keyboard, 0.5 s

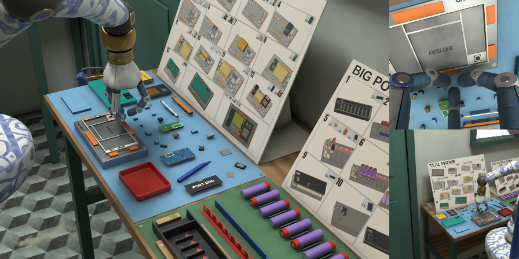R -170 671 1124, -1 100 1, 23 0 97, 12, tips 0 -14 133, 12 7 133, -12 7 133. Base. Camera 717, 0 53 85, 100 0 0

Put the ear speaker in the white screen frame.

> d83 f9 s57 e24
